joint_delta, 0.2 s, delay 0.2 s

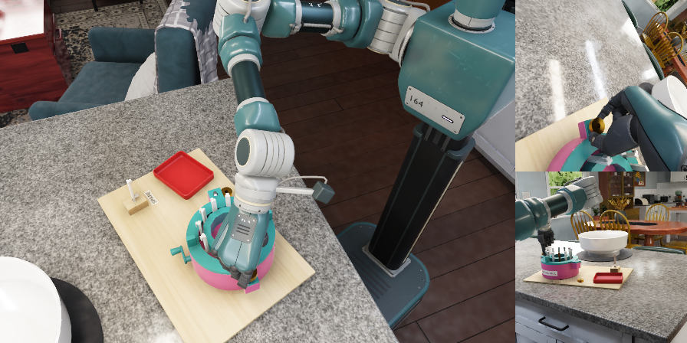R joints 105 25 -110 92 -102 50 -138, 609 28 109, -1 -6 -100, 85 52 -4, 12, tips 17 28 124, 15 65 125, 7 45 63, -10 41 57, -22 41 51. Torso joints 722. Base. Camera 785 281 721, -41 -52 -75, -78 62 -1

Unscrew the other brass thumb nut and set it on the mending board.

R510481488512445544644503t500497500i500503500m500499501r500499501l500499501
